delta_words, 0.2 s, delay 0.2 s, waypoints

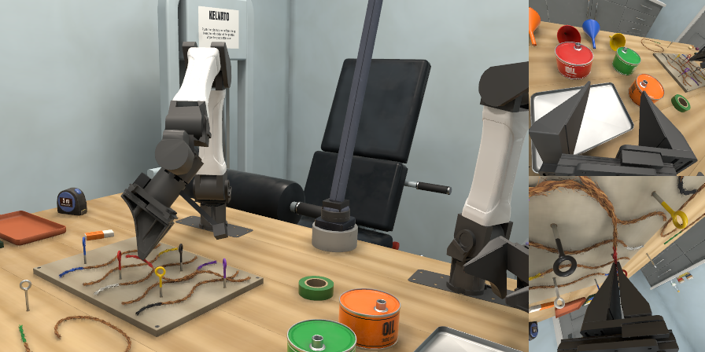R -211 348 894, -60 76 -26, 2 -32 -95, 3. L 304 288 652, -90 30 -31, -36 -15 92, 75. Camera 1208, 0 22 98, 100 -1 0

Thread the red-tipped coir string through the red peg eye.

R left 16 near 1 close 3
